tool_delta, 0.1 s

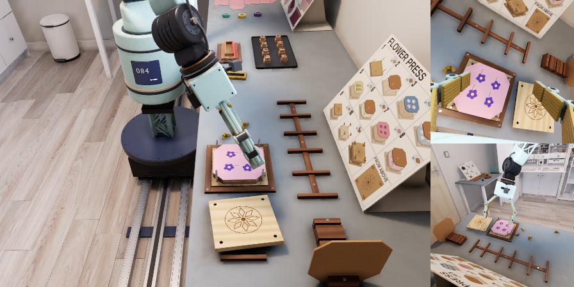R 60 579 643, 45 87 -18, 17 -28 -94, 152. Base. Camera 674, -3 65 76, 100 4 0

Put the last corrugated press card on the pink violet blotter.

R513522496491493485500
